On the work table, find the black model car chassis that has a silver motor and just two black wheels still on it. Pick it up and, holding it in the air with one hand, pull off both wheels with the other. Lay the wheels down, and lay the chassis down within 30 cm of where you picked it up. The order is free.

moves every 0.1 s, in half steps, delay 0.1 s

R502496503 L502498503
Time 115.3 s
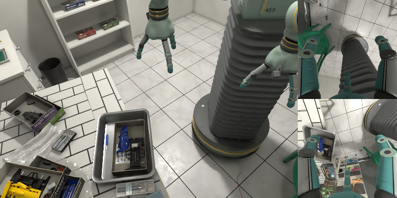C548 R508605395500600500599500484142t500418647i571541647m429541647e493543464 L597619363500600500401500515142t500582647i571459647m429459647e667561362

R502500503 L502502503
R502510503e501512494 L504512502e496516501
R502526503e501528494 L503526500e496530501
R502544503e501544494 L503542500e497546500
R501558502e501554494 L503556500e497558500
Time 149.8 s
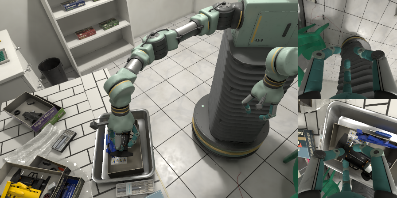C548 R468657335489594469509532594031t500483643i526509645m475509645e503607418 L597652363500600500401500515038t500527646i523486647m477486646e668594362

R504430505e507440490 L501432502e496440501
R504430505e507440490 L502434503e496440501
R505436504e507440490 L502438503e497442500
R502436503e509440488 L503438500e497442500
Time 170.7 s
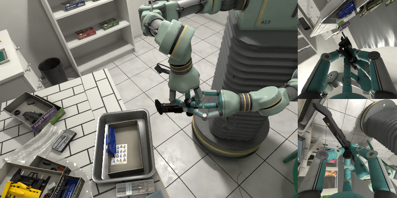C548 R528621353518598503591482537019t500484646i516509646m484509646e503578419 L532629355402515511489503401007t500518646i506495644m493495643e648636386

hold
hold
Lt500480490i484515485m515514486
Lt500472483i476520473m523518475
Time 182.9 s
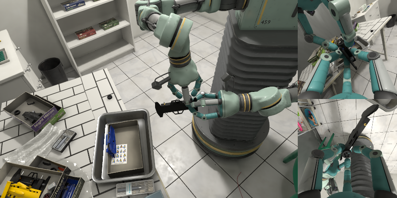C548 R528621357518598498502502600035t500474646i522513647m477513646e499577425 L532630355402515511511502599006t500518646i505495642m493495642e652631381

hold
Rt500504500i496498500m503498500
Rt500505500m504498500
Ri496497500m504498500
Rt500505500i496497500m504497500
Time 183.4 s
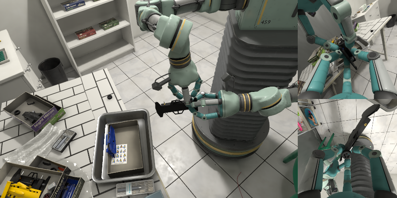C548 R528621357518598498502502600030t500477647i520512647m479512647e499577425 L532630355402515511511502599006t500518646i505495642m493495642e652631381

Rt500505500i496497500m504497500
Rt500505500i496498500m504497500
Rt500499500i495498500m500500499
Ri495498500m500500499
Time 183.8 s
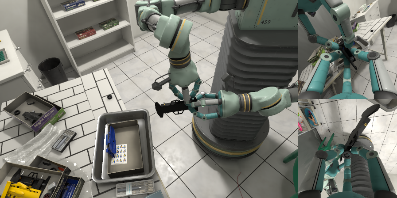C548 R528621357518598498502502600022t500481647i516509647m482511647e499577425 L532630355402515511511502599006t500518646i505495642m493495642e652631381

Rt500504498i497498498m505497498
Rt500509497i493496496m509494497
Ri493496495m510494496
hold
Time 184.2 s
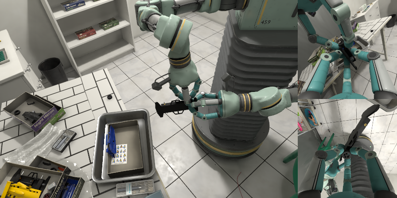C548 R528621357518598498502502600020t500481647i514508647m482510647e499577425 L532630355402515511511502599006t500518646i505495642m493495642e652631381

Ri493496496
Rm509494496
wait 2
R504496502t500509497i491495496m511493495
R507496502t500511495i488494494m514491493
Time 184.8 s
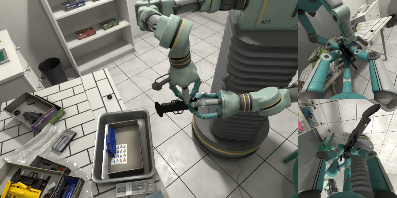C548 R528621357518598498502502600020t500482647i514508646m483511647e499577425 L532630355402515511511502599006t500518646i505495642m493495642e652631381

Ri487493493m515491492
Rt500512494
Rt500511495m514490492
hold
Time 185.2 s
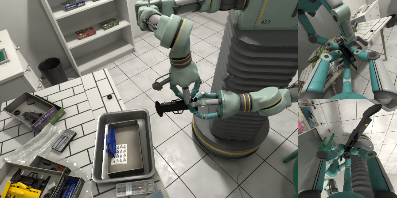C548 R528621357518598498502502600019t500483647i514508646m484511647e500577425 L532630355402515511511502599006t500518646i505495642m493495642e652631381

hold
Lt500479489i486515487m513513488
Lt500471482i479519476m521518477
Lt500470481i478520474m522519476
hold
Li478520475
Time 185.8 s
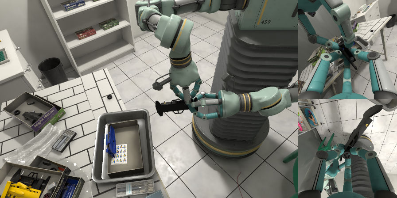C548 R528621357518598498502502600019t500483647i514508646m484511647e500577425 L532630355402515511511502599006t500518646i504495642m494495641e652631381

Ri487494494
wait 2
R502492503
R501488502
R500480503
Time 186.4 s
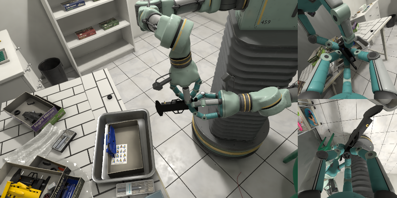C548 R528621357518598498502502600019t500483647i514508646m484511647e500577425 L532630355402515511511502599005t500518646i504495642m494495641e652631381

R500474503t501512494i486494492m516489491
R500470503t501514494i484493492m517488490
R500466503t501515492i483492490m519487488
R498466501t501516492i482491489m520486487
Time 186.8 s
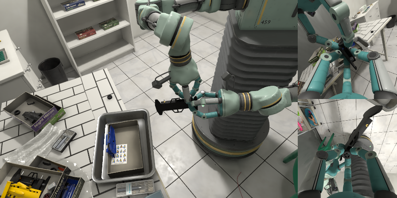C548 R528619357518598498502502600019t500483647i513508646m484511647e500576425 L532628355402514511512503599005t500518646i505495642m494495641e652631380

R498470501
R500486503500500500500t501511495i488494494m515489492
Rt501511495
Rt501511495
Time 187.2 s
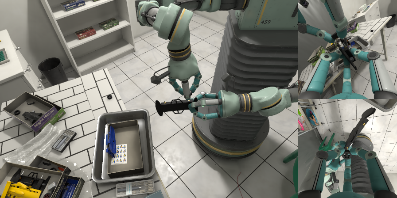C548 R527615357518598498502502600018t500483646i513508646m484511647e500574425 L532630355402515511511502599005t500518646i504495642m494495641e652631381

Rt501511495
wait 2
R501498504
R492494509t501510495i490496495m514490492
R479492516500502500500t501509496i491496496m513491493
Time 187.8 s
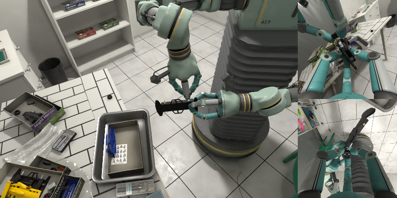C548 R527615357518598498502502600019t500483647i513508646m483511647e500574425 L532630355402515511511502599005t500518646i504495642m494495641e652631381

R458492527500506500500t501509496
R439500539501512502500t501508496i492496496m512491493
R418514550502520503500t501508497m512492494
R404528558502528506500t501508497i492497496
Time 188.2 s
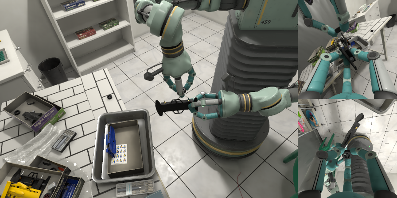C548 R521615361518598497505502600019t500483647i513509647m483511647e498574430 L532630355402515511511502599005t500518646i504495642m494495641e652631381

R396542565503534508500t501508497
R393552567504540509500t501508496m511492494
R391558568506542508500t501508496
R390560567506544508500t501508496
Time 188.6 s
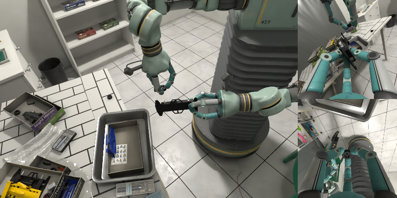C548 R505621370514599496522501598019t500482647i514509646m484511647e493577442 L532630355402515511511502599005t500518646i504495642m494495641e652631381

R390562567506544508500
R391562565506544511500
R391562565506542511500
R393560567506542511500
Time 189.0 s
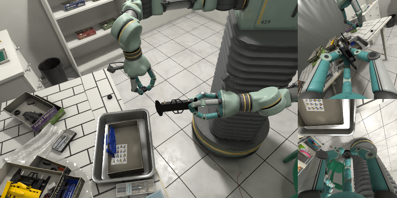C548 R487631381509600497545499589019t500483646i514509646m484511647e490581452 L532630355402515511511502599005t500518646i504495642m494495641e652631381

R391560565504542509500
R391562565504542509500
R395566563503538508500
R397572563503532508500
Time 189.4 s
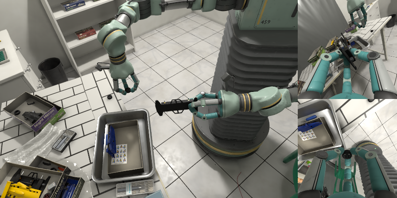C548 R469642391504600498565499576019t500483646i514509646m484511647e489584459 L532630355402515511511502599005t500518646i504495642m494495641e652631381

R407580559502522506500
R414588553501514504500
R432594542t501507497
R447596533
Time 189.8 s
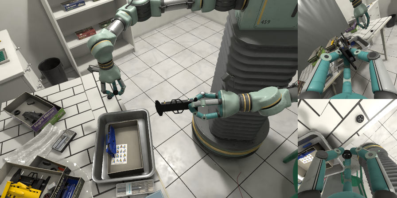C548 R453655401501600500575500566019t500483646i514509646m484511647e489587461 L532630355402515511511502599005t500518646i504495642m494495641e652631381

R469590521t501509497i491496496m513491493
R484580515t501510496i490495495m515490492
R496562508t501509496i491496496m513491493
R501544504t501507497i492497497m511492494
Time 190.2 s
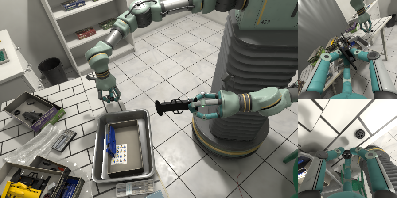C548 R445670405501600500576500565019t500483647i514508646m484511647e490592457 L532630355402515511511502599005t500518646i504495642m494495641e652631380

R502526503t501507497
R503514500t501507497
Rt501507497
R503500500
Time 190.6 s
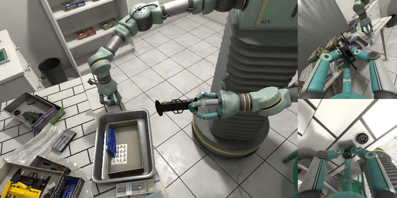C548 R445677405500600499576500565019t500483647i514509647m484511647e490595456 L532630355402515511511502599005t500518646i504495642m494495641e652631380

Rt501508497i492496496m512492494
hold
Rt501509496i491495495m513491493
Rt501510496i490495495m514490492
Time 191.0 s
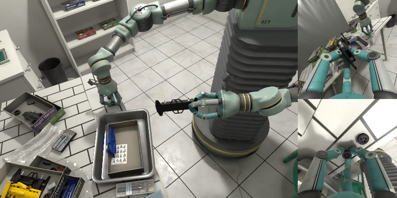C548 R445677405500600499576500565019t500483647i514509647m484511647e490595455 L532630355402515511511502599005t500518646i504495642m494495641e652631381

Rt501508497i491496496m512492494 Lt500472483i479519477m520518479
Rt500503499i497499499m505497498 L502496503507500500500t500475486i482517482m517516483
Rt500499500i501500500m499500500 L502496503519498498500t500477487i484516484m515515485
Rt500498500i502501500m498501500 L501496502540494497500t500478488i486515486m513514487
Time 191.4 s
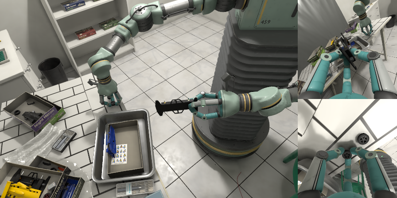C548 R445677405500600499576500565020t500483647i514509647m484512647e490595455 L532630355402515511511501599005t500518646i504495642m494495641e652631381

Rt500496500i503502500m497501500 L501496502559490495500t500480489i487515487m512513488
Rt500496500i504502500m496502500 L502496503580488492500t500480490i488514488m511513489
R502496503t500492500i508505500m493503500 L502496503596486490500t500481490i489514489m511512490
R502486503t500492500i509505500m492503500 L502496503604484488500i489513489
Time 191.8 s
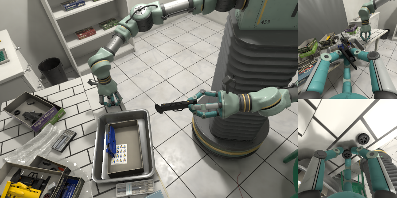C548 R445677405500600499576500565026t500479647i517510646m481513646e490595455 L532630355402515511506467594006t500518646i504495642m494495641e652631381

R504470502t500492500i508505500m493502500 L502498503610482489500t500481491i490513490m510512491e489506509
R507444500t500498500i503501500m499499500 L504496502611482488500t500482491
R513420497t500496500i504502500m498501500 L504496502610482489500
R526400491t500495500i505502500m497502500 L504494502603484489500
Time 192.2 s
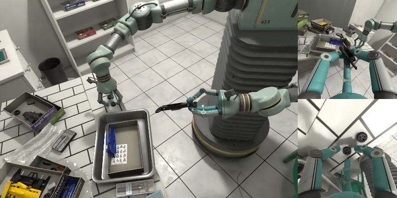C548 R445672405500600499576500565041t500472647i525514646m474515646e490594456 L532630355402515511494420559006t500518646i504495642m494495641e651632381

R539388482501502502500 L502496503591486491500
R559388468501506502500 L502498503572490493500
R571396458501510502500i501501500 L502498503554492494500m510511492
R581408448501520502500e499476486
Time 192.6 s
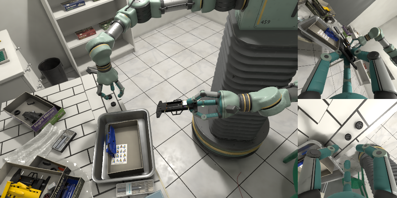C548 R451656401499600500577501564050t500467647i529516646m471517647e489588461 L532630355402515511486402514006t500518646i504495642m494495641e651632382

R583418444501528504500e500480477 L502496503514498499500
R582426440499538506500e503482465
R579432439498544507500e508484458
R578434438498548507500
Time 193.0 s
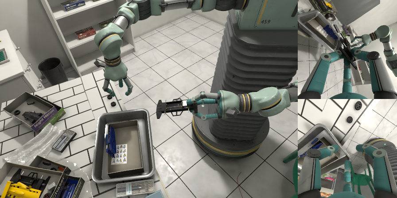C548 R464643392497600500586503551051t500466647i529517646m471517647e489585459 L532630355402515511485401504006t500518646i504495642m494495641e651632382

R577436439498550507500
R577436436498550507500
R577436436498550507500
R577436436498550507500
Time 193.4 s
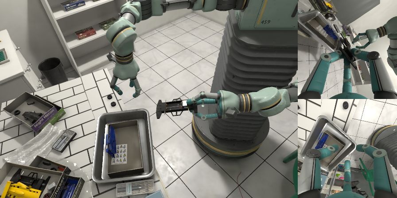C548 R476633381493600500597507525051t500466647i529517646m471517647e490582452 L532630355402515511485401504006t500518646i504495642m494495641e650632382

R578438438498550507500
R581444438499546506500
R582450440499540506500
R585464440499530506500
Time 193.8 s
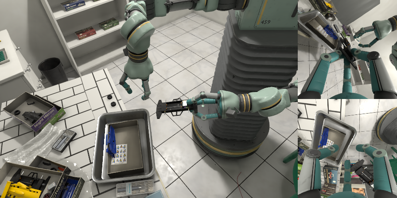C548 R488624370489599502599511498051t500466647i529517646m471517647e493578441 L532630355402515511485401504006t500518646i504495642m494495641e650632382

R586476444500522503500
R584492451500512503500
R574502459
R557508472
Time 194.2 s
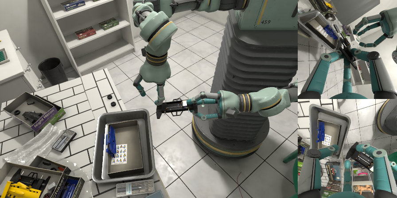C548 R501621361488599503598513486051t500466647i529517646m471517647e498576429 L532630355402515511485401504006t500518646i504495642m494495641e650632382

R538508481
R521506491
R512504496
R506502501
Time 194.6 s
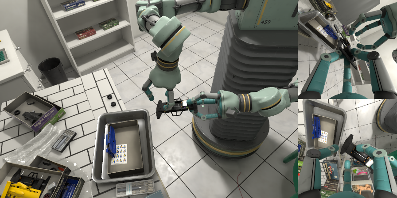C548 R507622358487599503598513486051t500466647i529517646m471517647e500577424 L532630355402515511485401504006t500518646i504495642m494495641e650632382

hold
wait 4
R502502503500502500500
R504508502
R504516502503504500500
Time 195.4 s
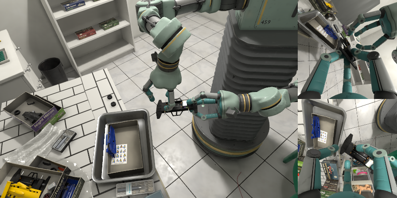C548 R507623358487599503598513486051t500466647i529517646m471517647e500577424 L532630355402515511485401504006t500518646i504495642m494495641e650632382

R506520501504506502500
R507524502506506501500
R508526501
R508522501
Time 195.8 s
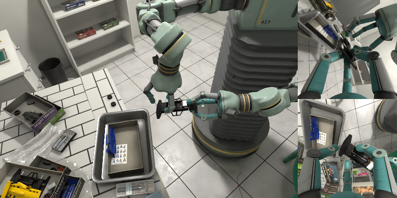C548 R508626358487599505598513484051t500466647i529517646m471517647e501579423 L532630355402515511485401504006t500518646i504495642m494495641e650632382

R508516501
R507510502
hold
R504500502
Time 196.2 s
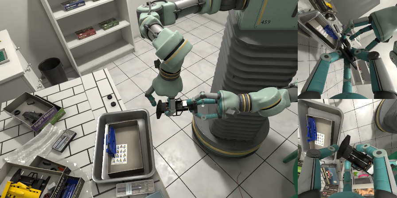C548 R508630358487599506598513483051t500466647i529517646m471517647e501581422 L532630355402515511485401504006t500518646i504495642m494495641e650632382

hold
Rt500504500i497498500m503498500
Rt500505500i496498500m504497500
Rt500505500i496498500
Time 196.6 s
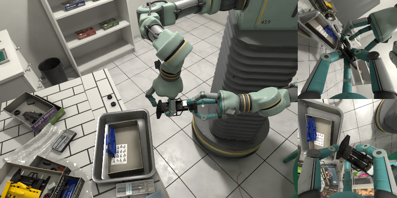C548 R509631358488599506598513483048t500468647i528516646m472516647e501581422 L532630355402515511485401504006t500518646i504495642m494495641e650632382

Ri499500500m501500500
Rt500503499i495497498m505497498
Rt500506497i490494496m511494496
Rt500511495i484491493m517491493
Rm516491493
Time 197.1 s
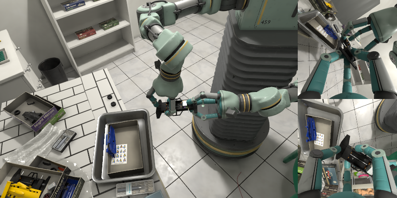C548 R509631358488599506598513483041t500474646i526514646m474514646e501581422 L532630355402515511485401504006t500518646i504495642m494495641e650632382

Rt500506498i484493494 Li490513490
Rt500501500m515494494 L506496501
hold
hold
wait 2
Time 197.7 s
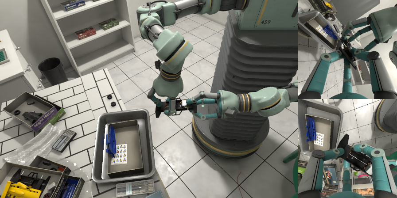C548 R509631358488599506598513483032t500482642i526511645m475511645e501581422 L531630355402515512485401504006t500518646i505495642m494495642e650632382

Rt500501500
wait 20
Ri484495495m515495495
hold
hold
hold
hold
hold
hold
hold
hold
Rt500501499
hold
Ri484496494
Rm516495494
Rt500499501i484495494m515495494
hold
hold
Ri485495494
hold
hold
hold
hold
Rt500501500
hold
hold
hold
hold
hold
hold
Rt500498500i488497496m512496496 Lt500486494i494510493m505509494
Rt500499500i486496495m513495495 Lt500495498i503503498m497503498
Rt500500499i485495495m514495495 Lt500501500i509500500m491500500
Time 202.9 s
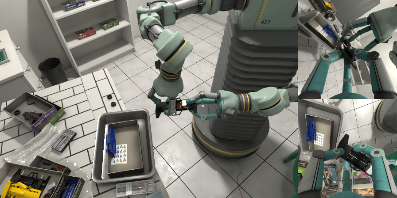C548 R509631358488599506598513483033t500482642i526511645m475511645e501581422 L531630355402515512485401504007t500518647i505495642m493495642e650632382

Lt500502499i509499500m491499500
Rt500501500m515496495 Lt500503499i507498501m493498501
Rm516496494 Lt500503499i504498501m496497501
Lt500506500i509494503m493495503
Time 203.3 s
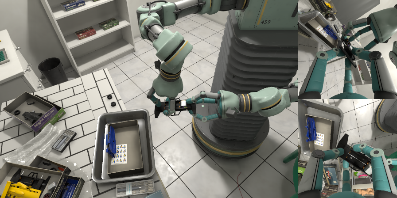C548 R509631358487599506598513483032t500482642i525510645m475509645e501581422 L532630355402515511485401504019t500522646i513493642m485494642e650632382

Ri485496494 Li510494504m492495504
Lt500502501m493495504
hold
Lt500499500i502499501
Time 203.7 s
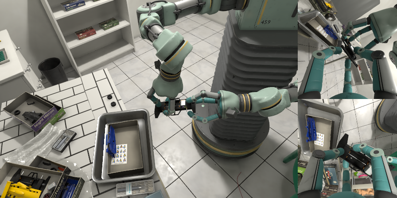C548 R508631358487599506598513483032t500482642i526509645m475509645e501581422 L532630355402515511485401504036t500527647i522488646m477488646e650632382

Ri485497495
hold
hold
Lm500499500
hold
Li499500500m501500500
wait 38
L505496504
L507496502
L516494501
L524492502
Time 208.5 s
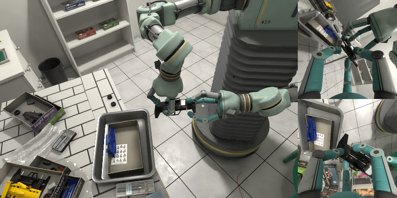C548 R509631358487599506598513483032t500482642i526509645m475509645e501581422 L532630355402515511485401504036t500526646i523487646m477487646e651632382

L537490499
L550490497e538516494
R500496500500498500500 L562488495
R496496498500494500500 L569488495
